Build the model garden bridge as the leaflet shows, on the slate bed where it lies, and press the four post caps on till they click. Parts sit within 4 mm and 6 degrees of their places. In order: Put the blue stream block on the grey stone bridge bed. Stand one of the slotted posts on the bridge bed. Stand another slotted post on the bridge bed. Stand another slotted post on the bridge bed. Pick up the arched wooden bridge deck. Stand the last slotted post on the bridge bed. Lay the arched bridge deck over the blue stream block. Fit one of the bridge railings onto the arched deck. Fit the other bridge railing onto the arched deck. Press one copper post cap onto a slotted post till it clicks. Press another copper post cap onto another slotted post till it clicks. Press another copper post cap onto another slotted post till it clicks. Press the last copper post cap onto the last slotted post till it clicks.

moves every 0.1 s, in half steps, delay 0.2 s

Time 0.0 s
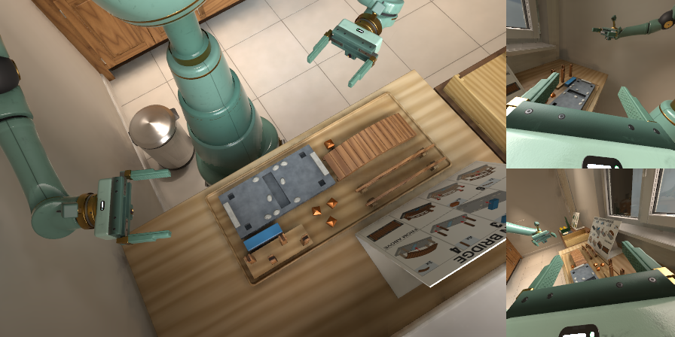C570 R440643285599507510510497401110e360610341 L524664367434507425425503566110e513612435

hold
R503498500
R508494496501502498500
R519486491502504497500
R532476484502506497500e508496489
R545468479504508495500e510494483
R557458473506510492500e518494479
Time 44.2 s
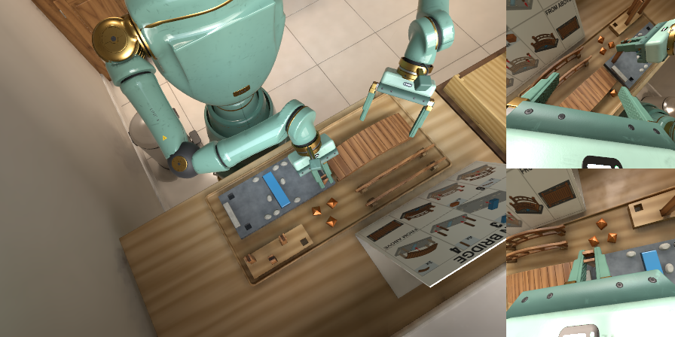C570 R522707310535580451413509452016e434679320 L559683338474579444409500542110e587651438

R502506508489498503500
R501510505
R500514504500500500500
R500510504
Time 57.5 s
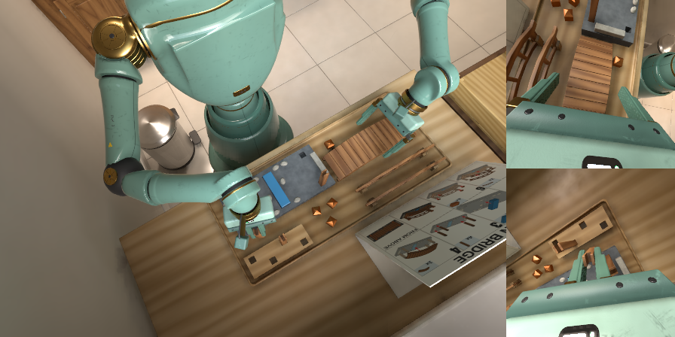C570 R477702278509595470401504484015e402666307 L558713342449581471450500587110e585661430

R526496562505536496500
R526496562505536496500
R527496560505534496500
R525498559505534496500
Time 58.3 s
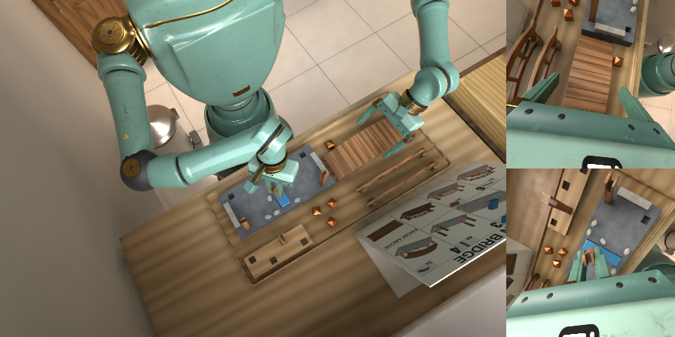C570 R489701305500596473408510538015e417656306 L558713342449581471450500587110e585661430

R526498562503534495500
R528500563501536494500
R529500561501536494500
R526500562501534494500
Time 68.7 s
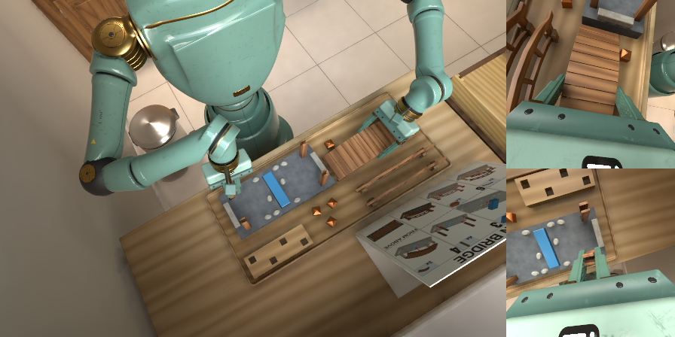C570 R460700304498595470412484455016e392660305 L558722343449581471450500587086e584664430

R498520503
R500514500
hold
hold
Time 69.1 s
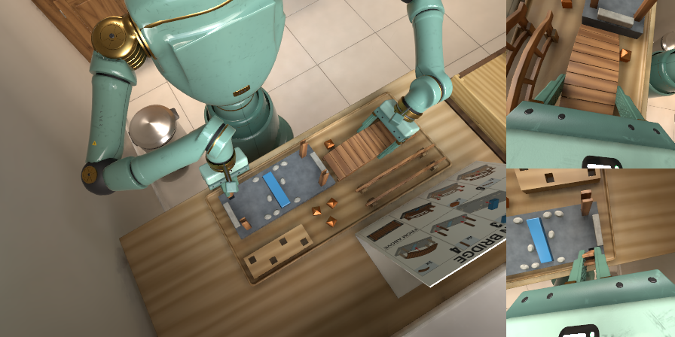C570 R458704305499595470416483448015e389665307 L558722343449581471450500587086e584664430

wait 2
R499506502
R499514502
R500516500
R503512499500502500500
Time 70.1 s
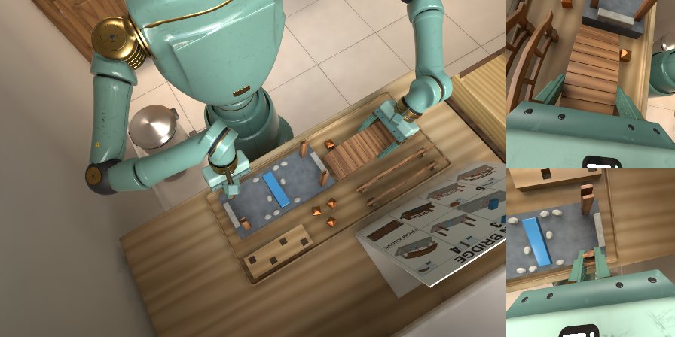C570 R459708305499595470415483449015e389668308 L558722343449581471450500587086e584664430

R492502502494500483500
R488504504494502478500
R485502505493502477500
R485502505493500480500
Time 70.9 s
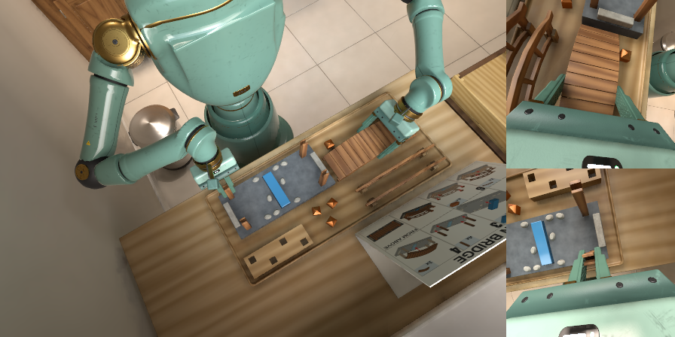C570 R456709306519591464413499451015e376676315 L558722343449581471450500587086e584664430

R497510501
hold
hold
R499502502502502501514 L500474500
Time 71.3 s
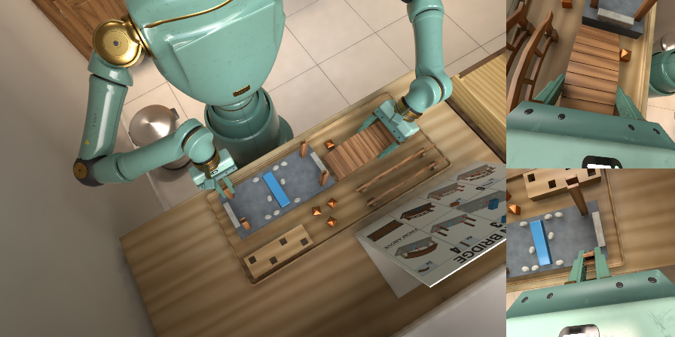C570 R455711306521590463413500451015e373678317 L558722343449581470450500587086e584664430

L500446500
R498498499 L499420502
R497492501 L499406502
R499474502 L499400502
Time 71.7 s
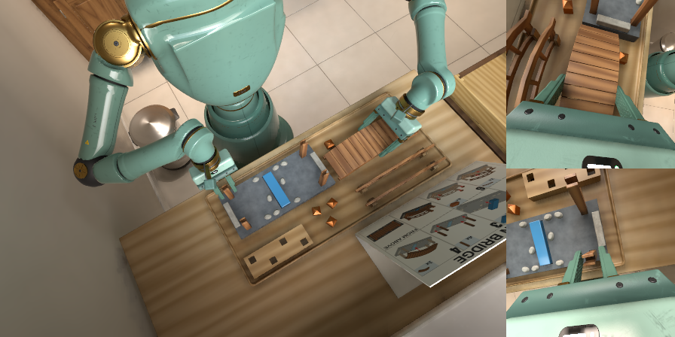C570 R455712306521591463413500451029e374678316 L558716342449581470450500587086e585662430

R499450502 L496400500
R500426500 L480414490
R497414498500502500500e512444472 L459434483502500501500
R486422485498514499500 L436460471503500502500e496490456
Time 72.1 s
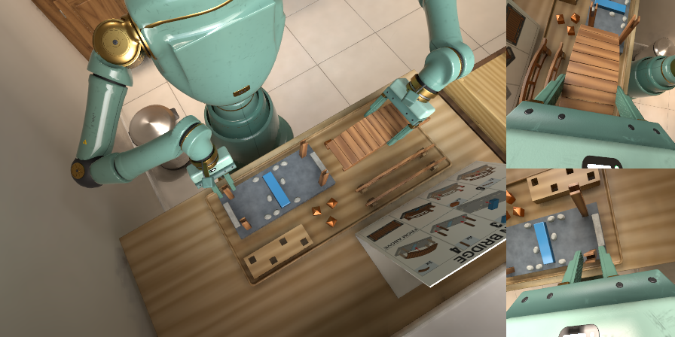C570 R455706306521591463413500451029e374674314 L558695343449581470450500587086e586655431

R475440468494526499500 L418482462503502502500e492496444
R465456458492532498500 L407490461503500502500
R458468454492534498500 L407494461503500502500
R455476450492536498500 L407496461502500504500
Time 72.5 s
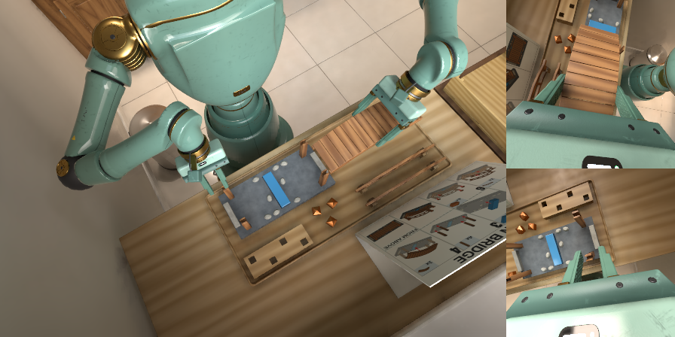C570 R452689303517590459408500461029e375662310 L545685336448581473450498587086e586652421

R452482448494536499500 L410496460502500504500
R452488448493534500500 L410496460503500502500
R452492448491532499500 L408496459503500502500
R454494452491532499500 L407498461
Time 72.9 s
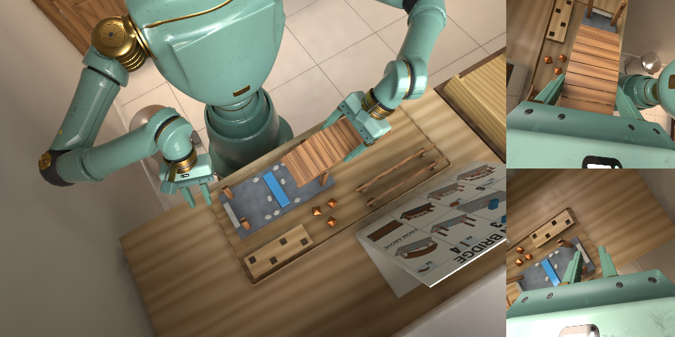C570 R442684291507587451401500487029e369655311 L524685327447581475450494587086e581654406

R458498456493528500500 L410500460501500503500
R470500468495520501500 L411500461502500504500
R477502479496516502500 L413500462503500502500
R487500490 L425502466502500501500
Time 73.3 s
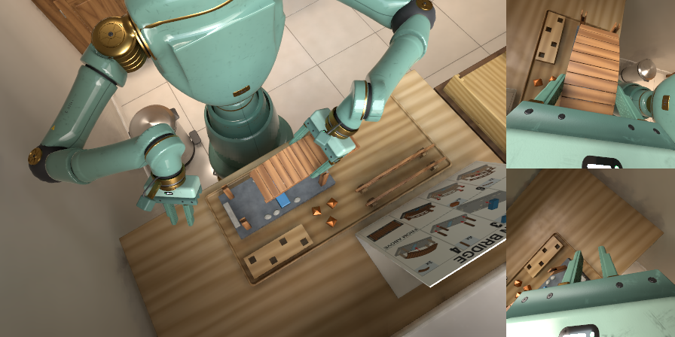C570 R432683280495584446401500510029e365654313 L504685318446581477451491587086e572655390

L443504475501500503500
R501498503498500499500 L470510487
L492516498
L502512501
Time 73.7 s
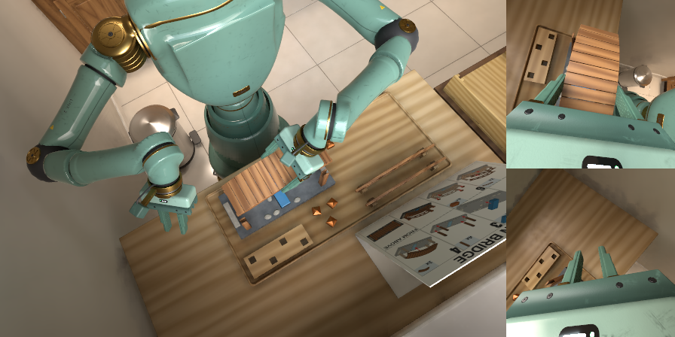C570 R429683277490583445402500517029e364653313 L488685310444581480451488586086e561655378

L502504501
hold
L499500502
R500500500
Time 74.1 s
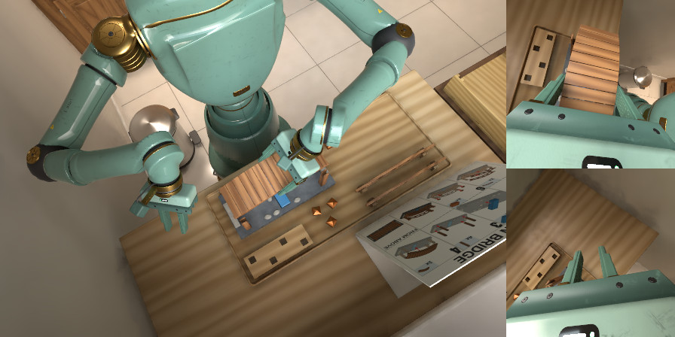C570 R430683277491583445402500517029e364653313 L487688309444580479451488586086e560657377

hold
hold
R499498502
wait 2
L502498501
hold
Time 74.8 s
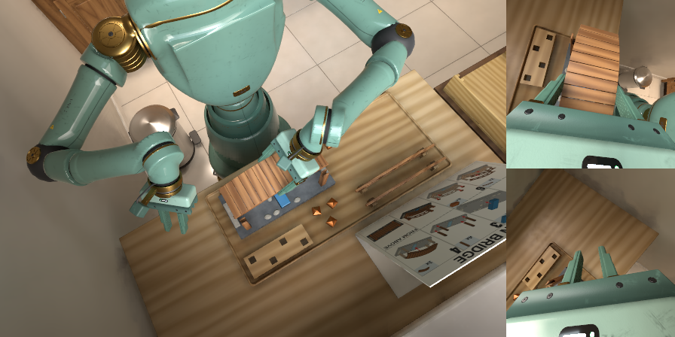C570 R429683277491583445402500517029e364653313 L487688309444580480451488586086e560657377

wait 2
L501502503
L501508505497500501500
L501514505
L502516501
L502516497498500499500
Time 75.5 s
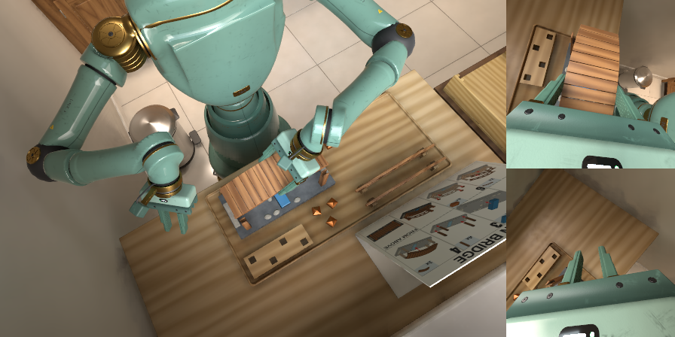C570 R429683277491583445402500517029e364653313 L487689310444580479451488586086e561657378

L503512495495500497500
L502508497490500494500
L499510502485500493500
L496518507489500496500
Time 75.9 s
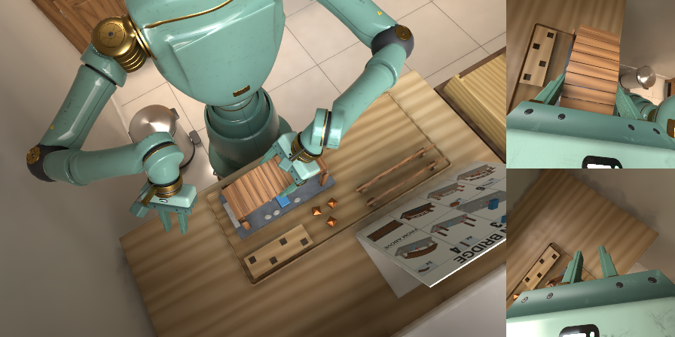C570 R429683277491583445402500517029e364653313 L487693309445580477451491587086e561659379

L496528507493500496500
L497540505498500496500
L498550503500500496500
L499552502502500497500
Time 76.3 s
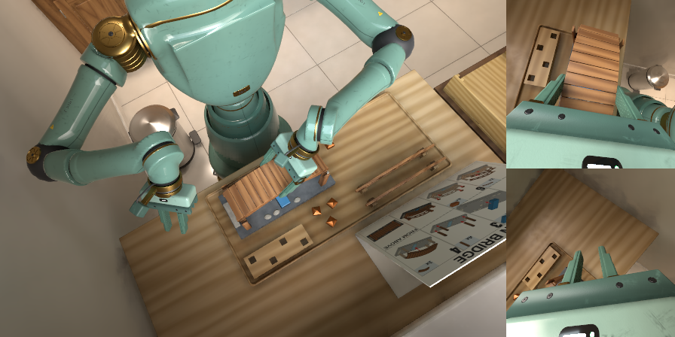C570 R429683277491583445402500517029e364653313 L487697310448580471451500587086e562662380

L499548502502500497500
L499538502502498497500
L499524502
L500514500
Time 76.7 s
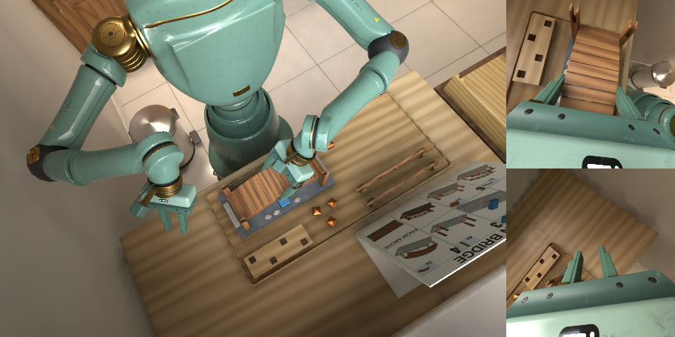C570 R429683277491583445402500517029e364653313 L487709310450582472451500587086e560666381

L500512500
L497510501
L497508501499500502500
L500508500498500503500
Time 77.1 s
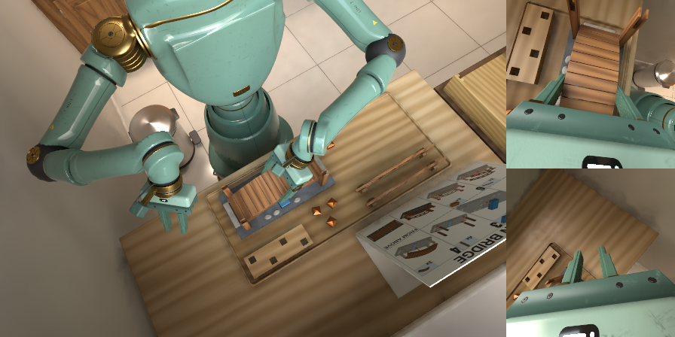C570 R429683277491583445402500517029e364653313 L487713310451583472450500587086e560668381

L502508501497500505500
L503508502
L502506504496500502500
L501502503
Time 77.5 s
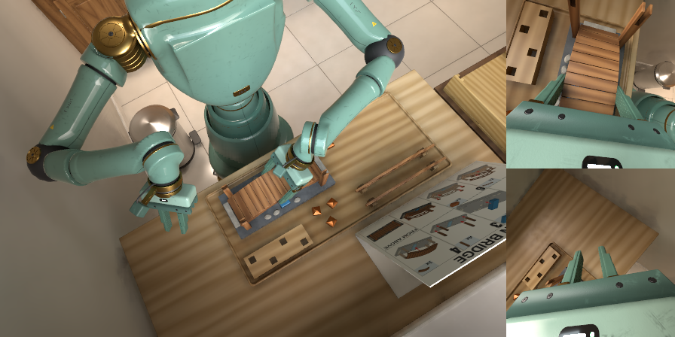C570 R430683277491583445402500517029e364653313 L487716310449581471450500587086e560671382

L499500502500500500500
hold
hold
hold
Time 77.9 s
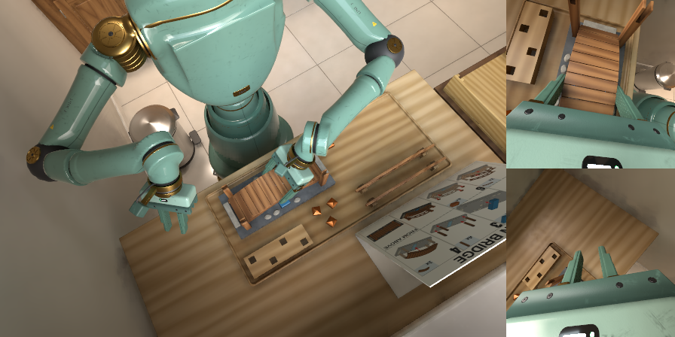C570 R429683277491583445402500517029e364653313 L487716310449580470450501587086e560672383

L500500500500500500518
hold
hold
L499494502
L499472502
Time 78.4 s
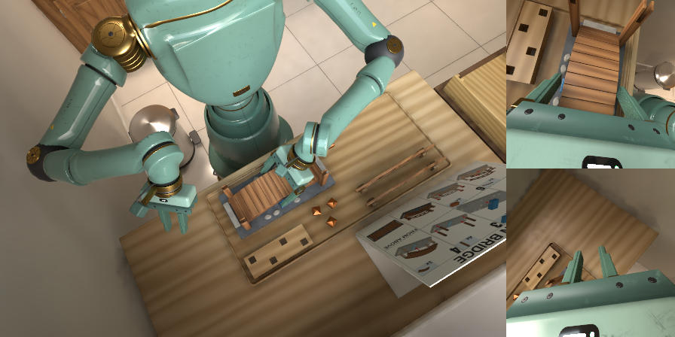C570 R429683277491583445402500517029e364653313 L487716310449580470450500587104e560672383

L504446500
L526430504
L547428507500500500460
L555444510499502502460
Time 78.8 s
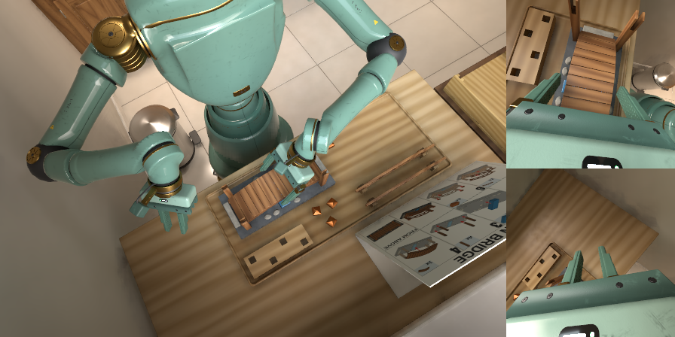C570 R429683277491583445402500517029e364653313 L487710310449580470450501587104e561669382

L559464510499500502460
L571472510499500502464
L583476510
L595480513
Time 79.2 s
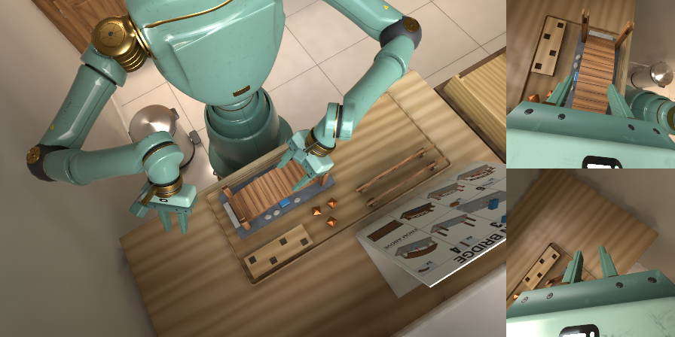C570 R429683277491583445402500517029e364653313 L499698312448580469450501587063e569662388

L601486514501500503500
L603490515
L603496515
L602500512499500502500
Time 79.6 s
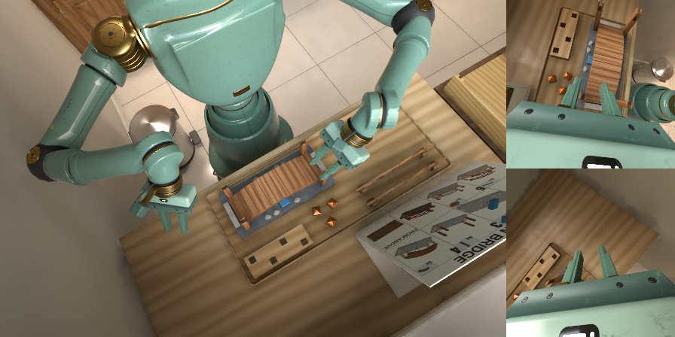C570 R429683277491583445402500517029e364653313 L519694315447579469450501587036e576659398

L604506513
L606514514
L603518515500500500500
L597526514499500502500
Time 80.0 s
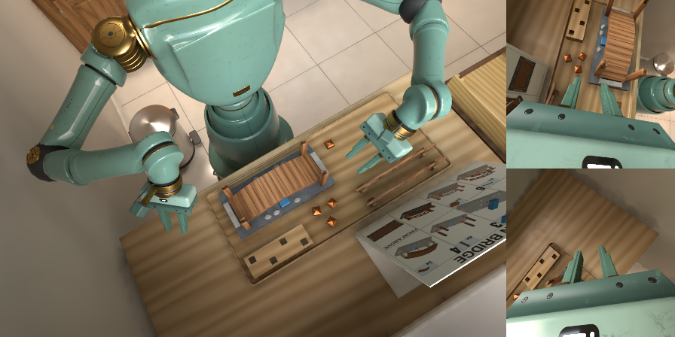C570 R429683277491583445402500517029e364653313 L542694318446578468450500587036e581657407

L591536512
L575540510
L554540507500500500500
L528532503
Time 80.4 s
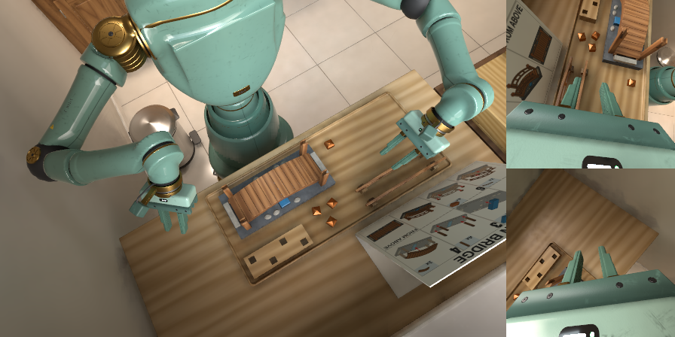C570 R429683277491583445402500517029e364653313 L564700321444577468450500587036e582657410

L509524501
L500514500
hold
hold
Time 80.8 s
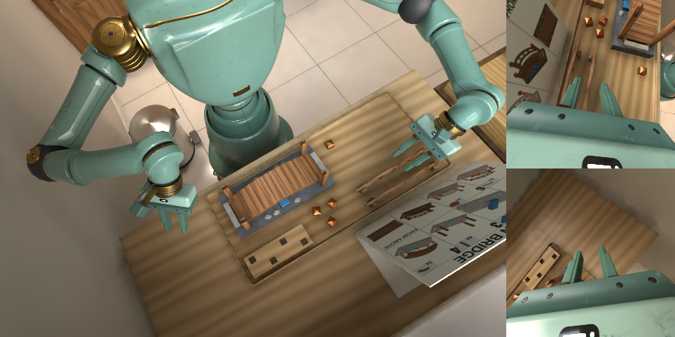C570 R430683277491583445402500517029e364653313 L572707322444576468450500587036e581659409

hold
hold
L499520502500500500486
L499538502
L497540501
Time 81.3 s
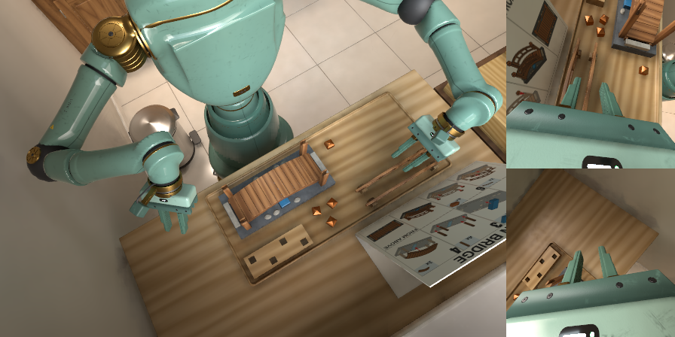C570 R430683277491583445402500517029e364653313 L572708322444577468450500587036e581660409

L499534502
L499520502
hold
hold
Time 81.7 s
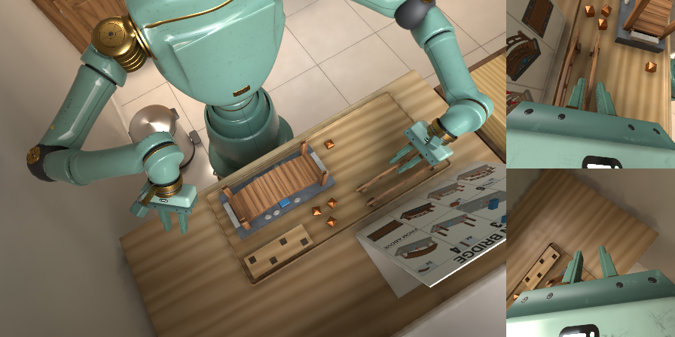C570 R430683277491583445402500517029e364653313 L572716322444577468450500587022e580663408

L500500500500500500478
hold
hold
hold
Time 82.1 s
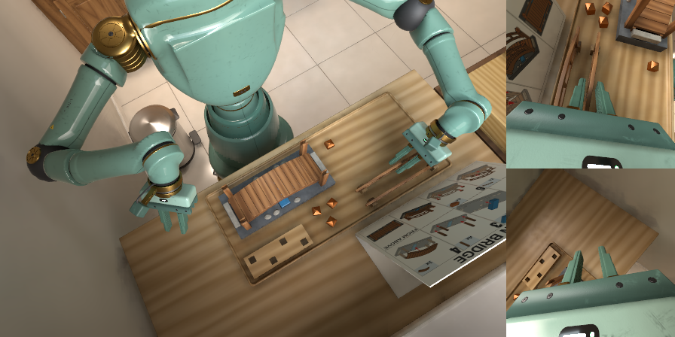C570 R429683277491583445402500517029e364653313 L572717322444577468450500587006e579664408

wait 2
L499474502
L497448501
L486430496504500500500
L468422490510500503500
